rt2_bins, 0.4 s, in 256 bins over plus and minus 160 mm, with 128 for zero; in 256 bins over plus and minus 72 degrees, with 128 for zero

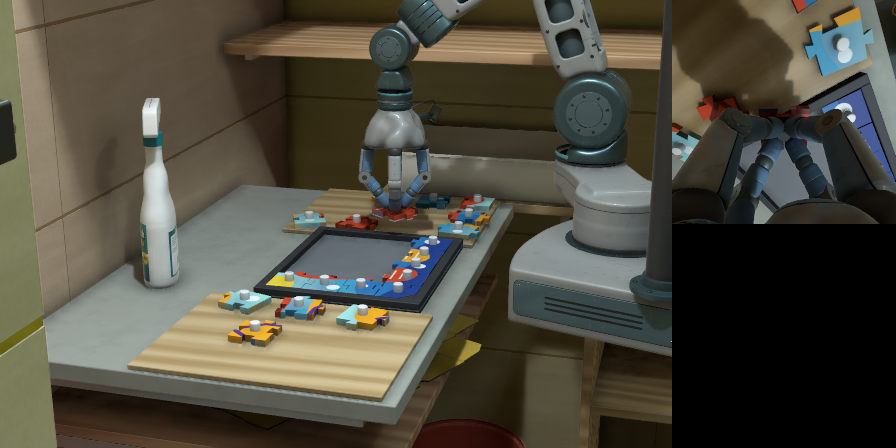R 475 -51 77, 0 -1 -100, -50 87 0, 9, tips 0 -14 156, 14 0 157, 0 15 156, -14 0 157. Base. Camera -466 1528 614, 53 -79 -30, -83 -55 -2

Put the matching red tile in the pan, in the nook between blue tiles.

0 113 168 128 127 127 64 255 128 128 128 128 128 128 128 128 128 128 128 128 128 128 128
